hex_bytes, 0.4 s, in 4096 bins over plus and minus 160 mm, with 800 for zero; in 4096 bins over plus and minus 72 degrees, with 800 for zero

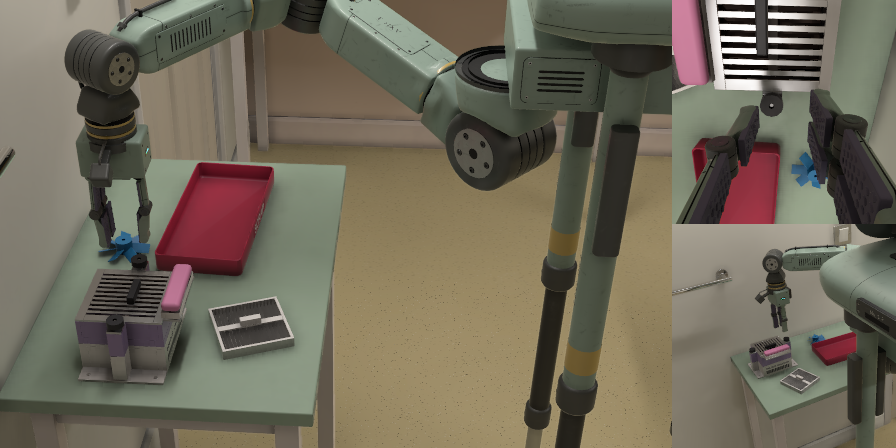R -289 806 1234, 0 100 1, -100 0 6, 38. Base. Camera 1690, 0 54 84, 100 0 0

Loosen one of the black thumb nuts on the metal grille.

7D17B38677FE80E83AAF4800800800
